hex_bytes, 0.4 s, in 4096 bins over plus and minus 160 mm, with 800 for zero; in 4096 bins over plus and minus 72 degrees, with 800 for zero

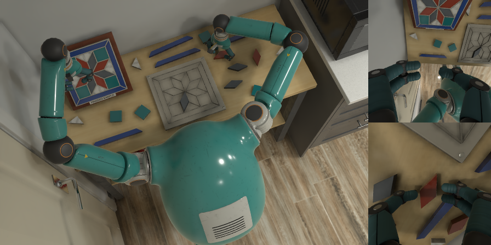R 61 1630 958, 0 100 -1, -79 1 61, 42, tips 0 -30 130, 12 29 131, -12 29 131. L -454 1281 650, 0 100 1, 94 0 34, 32, tips 0 25 129, 12 -24 131, -12 -24 131. Base. Camera 1649, -6 93 36, 100 6 0

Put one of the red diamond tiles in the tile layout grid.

7C27D88747FE800853BFE8008527FE8007BF8018007BF801800800800800800800BF1800800800800800800800800800800800800
